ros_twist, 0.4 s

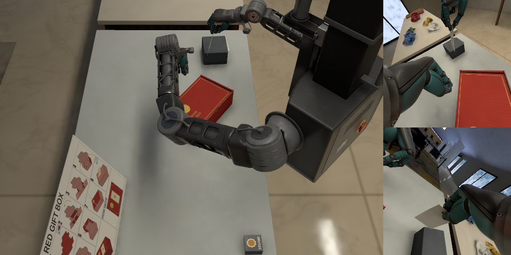R 673 -258 226, 39 0 -92, 81 47 35, 0, tips 15 40 123, 24 51 125, 7 52 124, -10 43 56. L 621 -29 177, -24 -5 -97, -63 76 12, 0, tips 14 -39 124, 21 -48 125, 4 -49 125, -13 -51 122. Base. Camera -315 910 1416, 44 -46 -77, -72 -70 1

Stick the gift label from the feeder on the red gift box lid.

right_twist: {linear: {x: -0.111, y: 0.192, z: 0.018}, angular: {x: -0.06, y: 0.16, z: -0.52}}
right_gripper: {position: 0.000}
right_thumb: {thumb_x: 0.000, thumb_y: 0.000, thumb_z: 0.000}
right_index: {index_x: 0.000, index_y: 0.000, index_z: 0.000}
right_middle: {middle_x: 0.000, middle_y: -0.002, middle_z: -0.002}
right_ring: {ring_x: 0.000, ring_y: 0.000, ring_z: 0.000}
left_twist: {linear: {x: 0.000, y: 0.000, z: 0.000}, angular: {x: 0.00, y: 0.00, z: 0.00}}
left_gripper: {position: 0.000}
left_thumb: {thumb_x: 0.000, thumb_y: 0.000, thumb_z: 0.000}
left_index: {index_x: 0.000, index_y: 0.000, index_z: 0.000}
left_middle: {middle_x: 0.000, middle_y: 0.000, middle_z: 0.000}
left_ring: {ring_x: 0.000, ring_y: 0.000, ring_z: 0.000}
cmd_vel: {linear: {x: 0.000, y: 0.000}, angular: {z: 0.000}}
